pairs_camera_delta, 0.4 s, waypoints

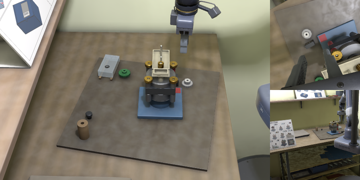R 151 -138 1310, 2 76 65, -18 64 -74, 34. Camera 942, -2 -76 -65

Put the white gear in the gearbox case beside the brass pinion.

position x=+23 y=+15 z=+41 rotation rx=-0.1 ry=-18.4 rz=-15.7
